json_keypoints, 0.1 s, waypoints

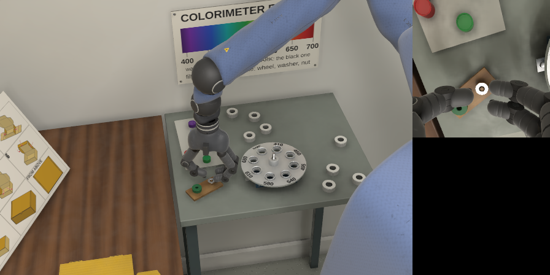R 690 129 37, 0 0 -100, -62 -79 0, 19, tips 0 -22 159, 15 20 160, -15 20 160. Camera -438 681 1226, 69 -33 -64, -47 -88 -5
{"arm": {"points": [689.8, 129.2, 157.1, 702.3, 144.5, 37.2, 678.3, 113.9, 37.1], "thumb": [0.0, -21.7, 158.5], "index": [15.2, 19.5, 160.0], "middle": [-15.2, 19.7, 159.9]}}

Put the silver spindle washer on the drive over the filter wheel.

{"arm": {"points": [689.8, 129.2, 143.1, 702.3, 144.4, 23.2, 678.3, 113.9, 23.1], "thumb": [0.0, -21.4, 159.1], "index": [15.2, 19.9, 160.1], "middle": [-15.2, 20.0, 160.1]}}
